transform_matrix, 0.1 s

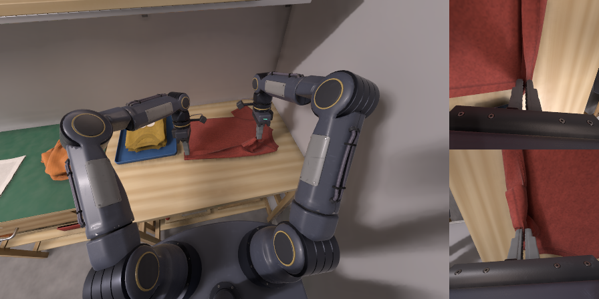R 497 -232 883, -32 2 -95, 95 -5 -32, 4. L 494 90 833, -39 2 -92, -92 5 39, 5. Base. Head -9 54. Camera 46 -11 1452, 57 -9 -82, -15 -99 0
right matrix: 0.056 0.946 -0.319 0.497 0.998 -0.054 0.016 -0.232 -0.002 -0.319 -0.948 0.883; gripper: 0.004
left matrix: -0.057 -0.918 -0.394 0.494 -0.998 0.054 0.020 0.090 0.003 0.394 -0.919 0.833; gripper: 0.005
base: 0.000 0.000 0.000
head: -0.149 0.950

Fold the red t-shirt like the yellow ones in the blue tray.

right matrix: 0.056 0.925 -0.377 0.516 0.998 -0.051 0.025 -0.234 0.004 -0.378 -0.926 0.868; gripper: 0.006
left matrix: -0.057 -0.891 -0.451 0.497 -0.998 0.053 0.020 0.090 0.006 0.451 -0.892 0.830; gripper: 0.006
head: -0.152 0.948
